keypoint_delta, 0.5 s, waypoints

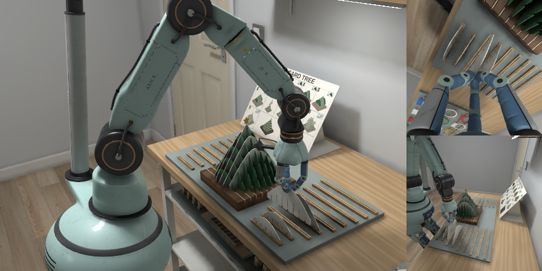R 207 658 1018, 0 100 0, 81 0 59, 0, tips 0 -9 147, 5 4 146, -5 4 146. Base. Camera 797, -2 43 90, 100 5 0

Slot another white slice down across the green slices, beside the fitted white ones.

R490441526502499490492499500t500510495i490493493m510493493 B500500500
